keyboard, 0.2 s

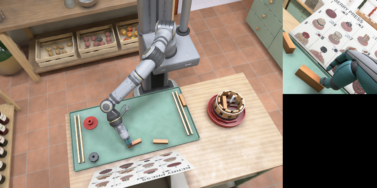R -115 1067 371, 24 95 -22, 35 -29 -89, 12, tips 13 22 104, 13 56 105, 6 37 62. Base. Camera 1128, -5 85 52, 100 5 0

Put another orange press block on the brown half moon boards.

> d1 f3 z2 thumb 0 -3 0 index 0 3 0
